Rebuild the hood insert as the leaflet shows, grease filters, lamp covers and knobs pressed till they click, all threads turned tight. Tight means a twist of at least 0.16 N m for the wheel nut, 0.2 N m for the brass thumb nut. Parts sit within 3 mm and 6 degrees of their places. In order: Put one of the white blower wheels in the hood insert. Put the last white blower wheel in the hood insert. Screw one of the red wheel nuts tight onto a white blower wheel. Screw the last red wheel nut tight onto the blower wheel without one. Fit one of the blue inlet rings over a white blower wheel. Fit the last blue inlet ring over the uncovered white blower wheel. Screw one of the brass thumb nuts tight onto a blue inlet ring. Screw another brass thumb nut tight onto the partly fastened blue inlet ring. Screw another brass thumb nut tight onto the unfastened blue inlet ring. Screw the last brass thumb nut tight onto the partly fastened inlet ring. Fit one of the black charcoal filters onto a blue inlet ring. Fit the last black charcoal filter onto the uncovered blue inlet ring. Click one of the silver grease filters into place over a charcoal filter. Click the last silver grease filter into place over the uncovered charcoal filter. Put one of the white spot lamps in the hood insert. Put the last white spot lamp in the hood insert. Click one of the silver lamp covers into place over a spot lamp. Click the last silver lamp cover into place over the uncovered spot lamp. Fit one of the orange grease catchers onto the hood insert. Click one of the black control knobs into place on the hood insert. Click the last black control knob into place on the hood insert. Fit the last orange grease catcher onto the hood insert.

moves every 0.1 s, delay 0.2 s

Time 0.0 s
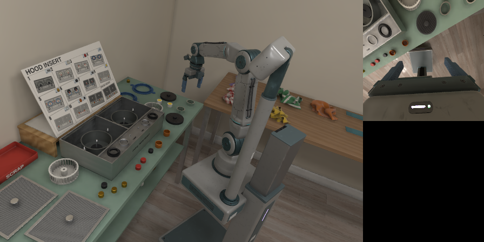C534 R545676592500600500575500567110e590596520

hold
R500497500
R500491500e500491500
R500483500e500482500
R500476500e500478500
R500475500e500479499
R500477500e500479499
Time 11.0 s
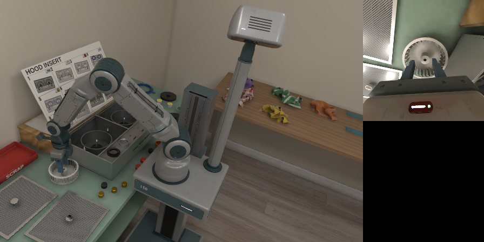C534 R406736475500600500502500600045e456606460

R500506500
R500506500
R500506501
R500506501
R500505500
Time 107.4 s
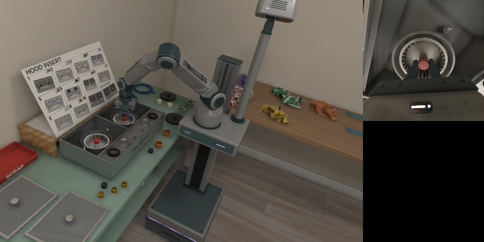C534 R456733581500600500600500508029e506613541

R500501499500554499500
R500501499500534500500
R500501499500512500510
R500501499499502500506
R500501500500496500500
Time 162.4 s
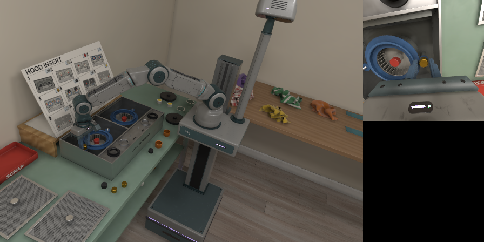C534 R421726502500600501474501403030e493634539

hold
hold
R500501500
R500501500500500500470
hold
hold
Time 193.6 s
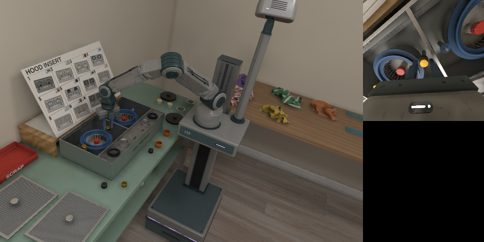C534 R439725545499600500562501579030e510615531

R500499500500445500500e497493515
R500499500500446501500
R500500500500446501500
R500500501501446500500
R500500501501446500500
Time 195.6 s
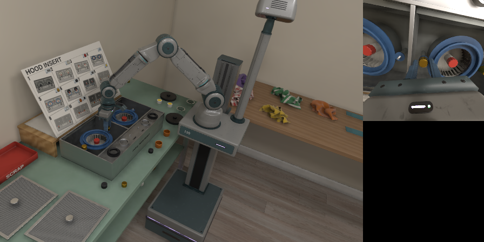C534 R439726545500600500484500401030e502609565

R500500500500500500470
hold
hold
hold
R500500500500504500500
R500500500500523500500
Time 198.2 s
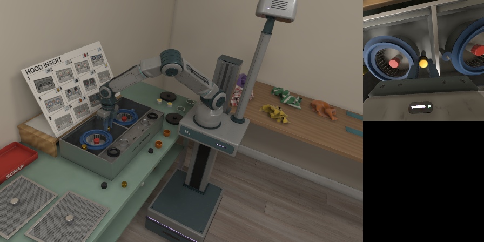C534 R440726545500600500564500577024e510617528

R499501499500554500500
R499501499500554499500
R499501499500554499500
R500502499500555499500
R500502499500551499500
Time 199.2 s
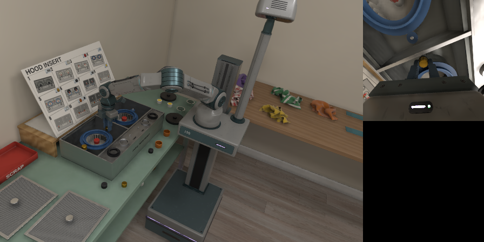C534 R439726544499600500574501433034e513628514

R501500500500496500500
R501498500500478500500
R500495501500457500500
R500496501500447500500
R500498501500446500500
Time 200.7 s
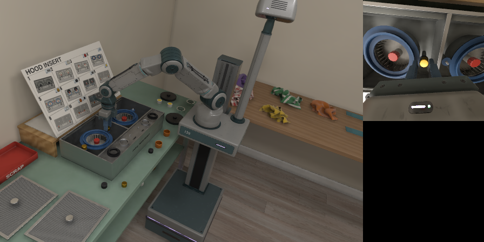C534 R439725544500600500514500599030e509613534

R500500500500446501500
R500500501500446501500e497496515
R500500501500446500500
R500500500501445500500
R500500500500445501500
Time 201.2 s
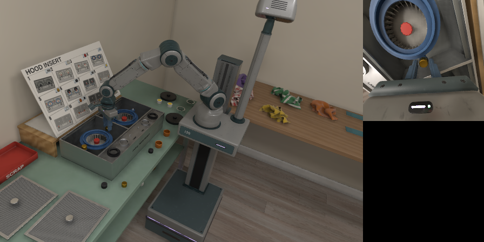C534 R439725545500600500417500556030e507610546

R500499500500446501500
R500499501500446500500
R500500500500446500500
R500500500500446500500
R501500500500446501500
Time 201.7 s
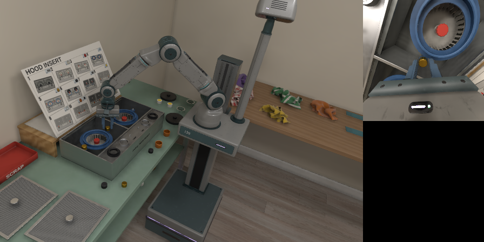C534 R439725544500600500405500468030e505609554

R500502501500446501500
R500504501500449500500
R500503500500468500500
hold
hold
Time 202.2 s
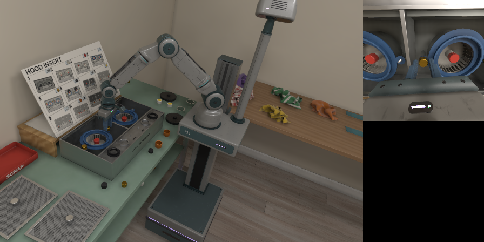C534 R439726545500600500476500403030e502609564

hold
R500500500500500500470
hold
hold
hold
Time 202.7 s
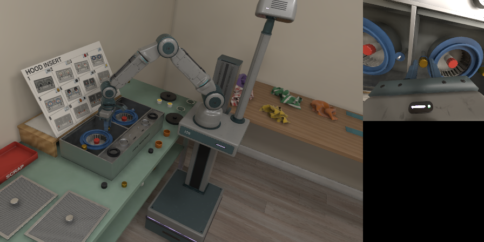C534 R440726545500600500486500401024e502609565

R500500500499504500500
R500500500499523500500
R500500500500543500500
R500500499500552500500e504499478
R500500499500554499500
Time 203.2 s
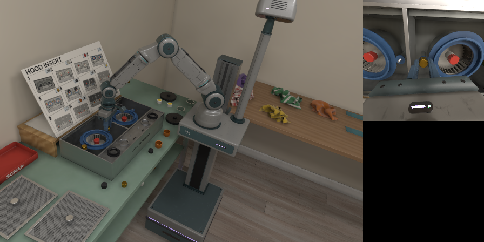C534 R440726545500600500454500411024e503609562

R500500499500554499500
R500500499500554500500
R500500499500554500500
R499501499500554499500
R499501499500555499500
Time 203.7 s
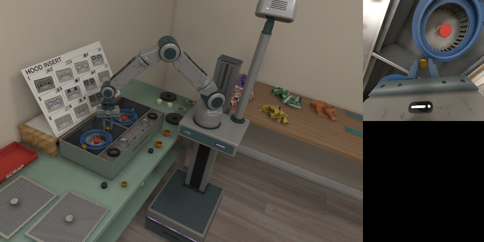C534 R440726545499600500400499492024e505609552

R499501498500555499500e504505477
R499501498500554500500
R499501498500554500500
R499501498500554500500
R499501498500554500500
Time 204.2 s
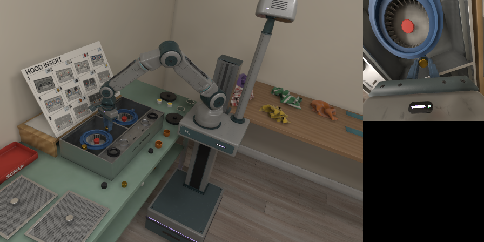C534 R440726545500600500441500581024e507611541

R499501498500554500500
R499501499499554500500
R499501499499554500500
R499501499500555499500e503512479
R499501498500555499500
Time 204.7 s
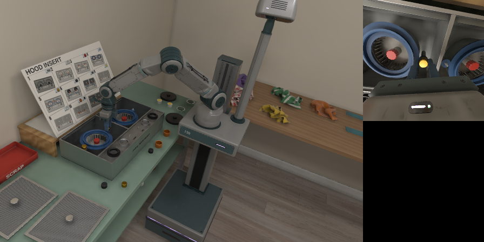C534 R440726545500600500528500596024e509614533

R499501498500554500500
R499501499500554500500
R499501499500554500500
R499501499500554500500e503515482
R499502499500554499500
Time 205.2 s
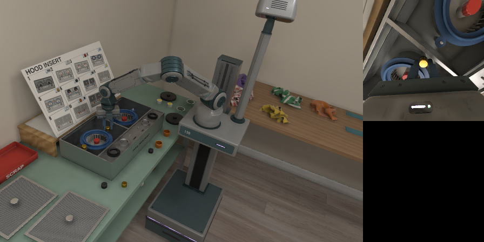C534 R440726545500600500596500527024e511620524

R500502499500555499500
R500502499500551499500
R500502499500532500500
R500502499500511500510
R500502499500501500506
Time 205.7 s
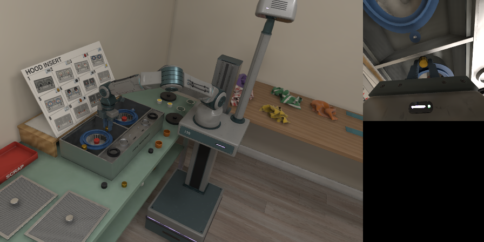C534 R439726545499600500575500434024e512627515

R500501499
hold
R501499500500496500500
R501498500500476500500e500495504
R500496500500454500500
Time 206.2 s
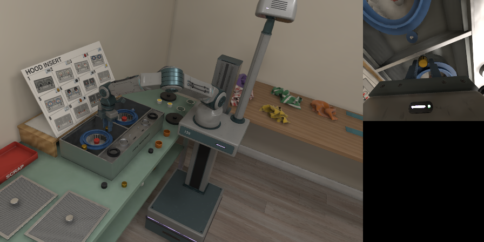C534 R439726544499600500576500435030e512627515

R500496501500443500500
R500498501500441500500
R500500500500441501500
R500500500500441501500e497488516
R500499501500441500500
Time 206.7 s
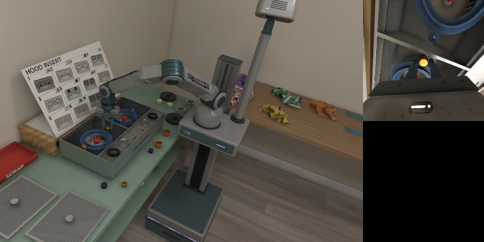C534 R439725544500600500596500528030e511620523

R500499500500441500500
R500499500500442500500
R500499500500442501500
R500500500500441501500
R500500500500441500500
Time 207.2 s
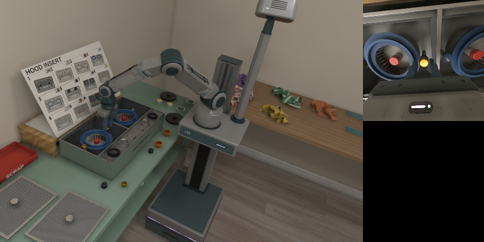C534 R439725544500600500519500598030e509614533

R500500500500442500500
R500500500500442500500e497494517
R500500501500441501500
R500499500500441501500
R500499501500442500500
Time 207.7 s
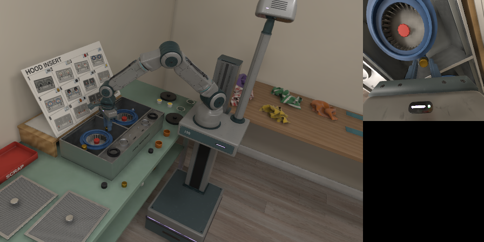C534 R439725544500600500421500561030e507610544

R500500500500442500500
R500502500500441501500
R500503500500445501500
R500503500500466500500
R500501500500488500500
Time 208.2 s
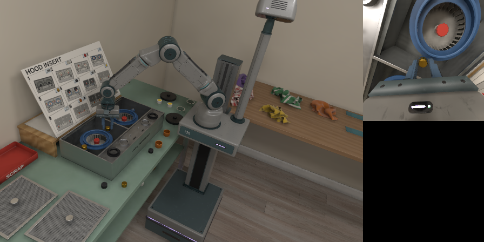C534 R439726544500600500405500468030e505609553

hold
hold
R500500500500501500470
hold
hold
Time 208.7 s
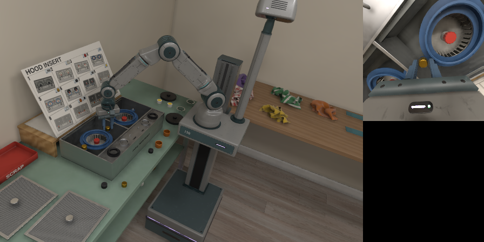C534 R440726545500600500413500450024e504609556

hold
R499500500500503500500
R499500500500521500500
R499501499500541500500
R499501499500551500500e504503479
R499501499500552500500
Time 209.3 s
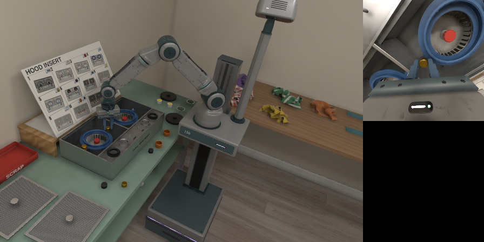C534 R440726545500600500405500469024e505609553

R499501499500552500500
R499501499500553499500
R499501499500553499500
R499501499500552500500
R499501499500552500500
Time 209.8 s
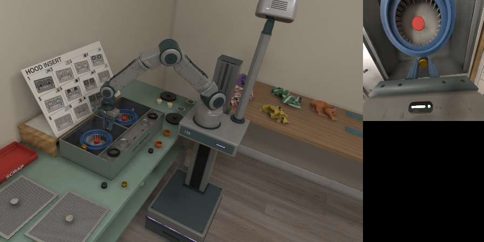C534 R440726545500600500420500560024e507611543

R499501499500553500500e504508479
R500501499499553500500
R500501499499553500500
R500501498500552499500
R500501498500552499500
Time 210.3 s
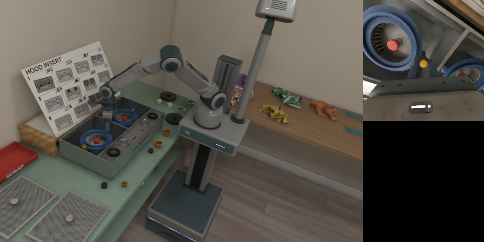C534 R440726545500600500495500600024e509613535

R500501498500552500500e503512480
R500501498500551500500
R499501498500544500500
R499501498500537500500
R499502498499529500500
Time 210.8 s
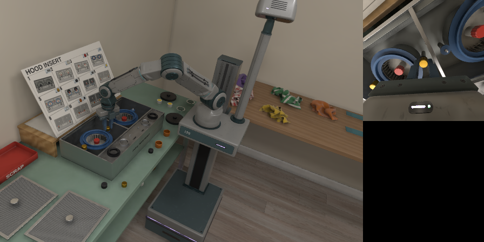C534 R440726545500600500579500561024e510619526

R499502498499523500500
R499502499500519500500
R499501499500515500500
R499501499500509500500
hold
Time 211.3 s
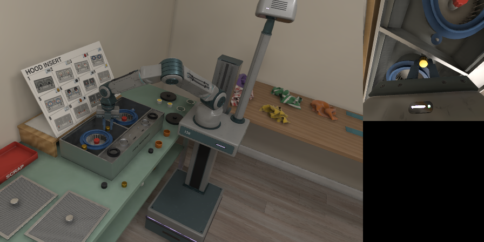C534 R440726545500600500599500513024e511622521

hold
R499501499500501500510
R499501499500501500507
hold
hold
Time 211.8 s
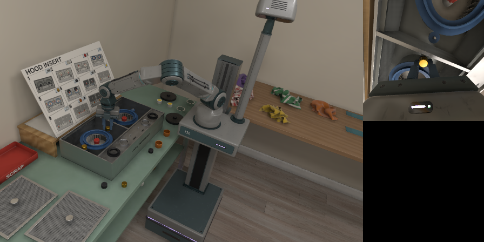C534 R439726544500600500600500508032e511622521

R501499500
R501492500
R502483498500499500500e507492498
R506478490500494500500e513488496
R510478479500488500513e518485495
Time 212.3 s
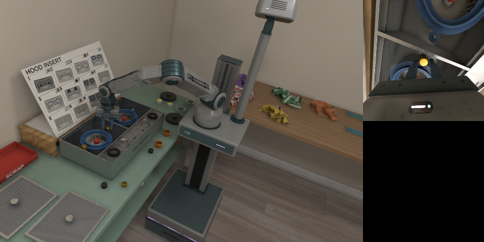C534 R440723544500600500600500508031e513621520

R516482466500477500500e523483493
R521487456500466500500e525483493
R522492454500460500500e523485495
R520494457500458500500e519487497
R518496460500456500500e515489498
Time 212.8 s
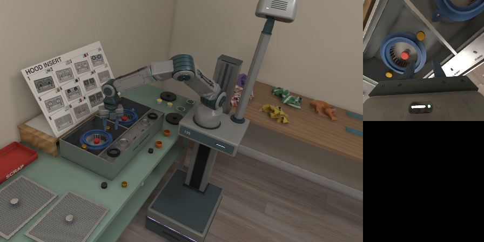C534 R447715528500600500589500547044e522614518

R518498462500456500500e513491499
R517499463500457500500
R517499463500457500500
R517500463499456500500
R517500462499456500500
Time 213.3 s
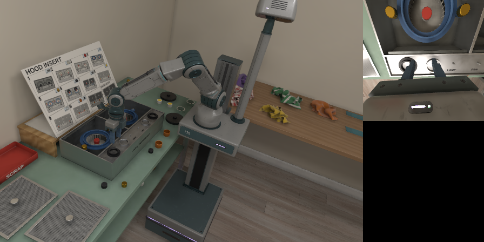C534 R457713507500600500527500596044e530608517

R518500461500456500500
R520500458500457500500
R522502453500458500500
R523505451500462500500
R520514456500473500500
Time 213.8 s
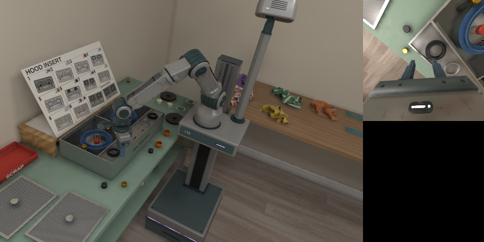C534 R468714482500600500441500581044e534607515

R516522466499484500500
R509531480499493500500e499519483
R504536492e495520485
R501532498
R500522500
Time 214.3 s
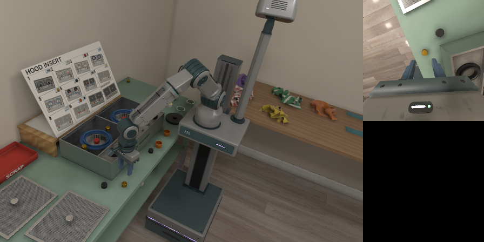C534 R475727467500600500420500560044e534616507

R500511501
hold
hold
hold
hold
R499510502
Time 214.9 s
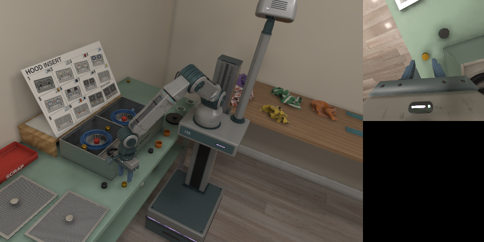C534 R475733467500600500421500561044e532619505

R498519504
R498523504
R498521502
R500518501
R500513501
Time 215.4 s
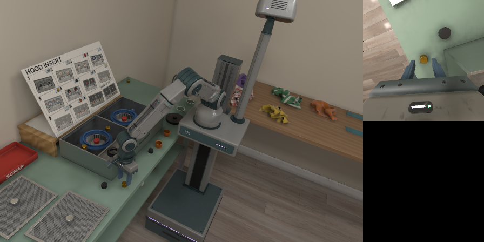C534 R475742469500600500421500561044e529624504

R500507501
hold
hold
R500499500501500500460
R500500500501500500460
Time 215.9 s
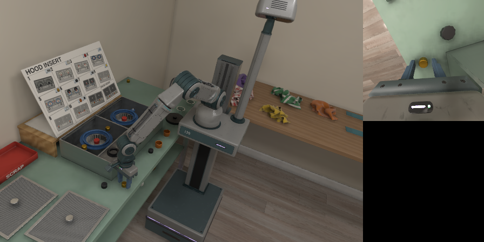C534 R475745469500600500421500561044e528626503

R500500500500500500474
hold
hold
hold
R500491500
R500480500
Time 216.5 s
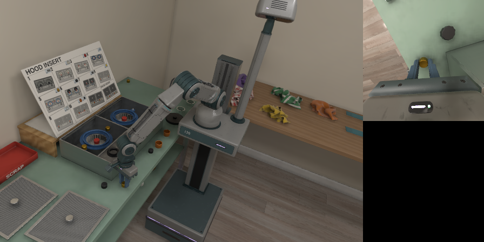C534 R475745469500600500421500561024e528626503

R500465500
R500455501
R500448508
R499449519
R497457535500497500500
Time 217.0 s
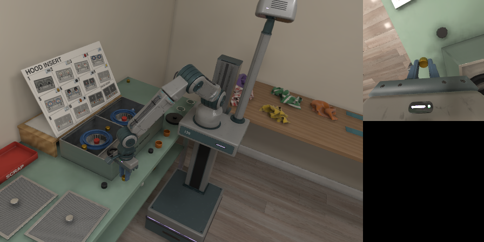C534 R474732469500600500421500561024e532618507

R496469549500493500500
R495481558500489500500e502474532
R495490562501486499500
R495496563501483500500
R494499564500480500500
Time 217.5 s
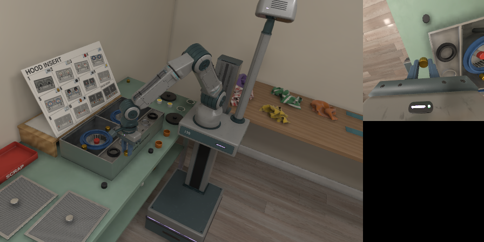C534 R473711493500600500414500551024e535599526

R494500565500477500500
R495500564500475500500
R495499563501474500500
R495499564501474500500
R495500564500474500500
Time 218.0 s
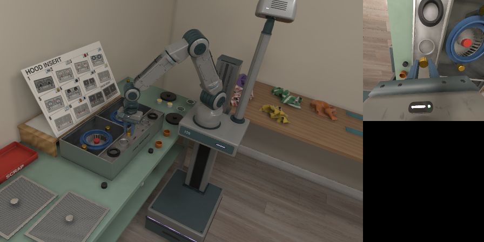C534 R470711527500600500401500512024e531591545

R495501564500474500500
R495501564500474500500
R495501564500475501500
R495502564500477501500
R495504564501478500500
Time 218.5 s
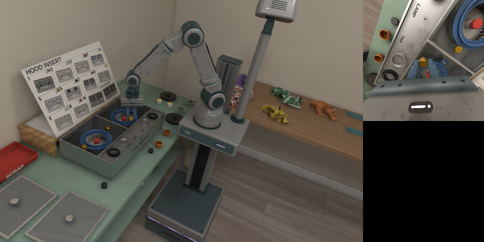C534 R467711562500600500407500464024e528589563

R495506562501481500500
R496508559500484500500
R497510549500489500500
R498512536500493500500e488509516
R498514520501496501500
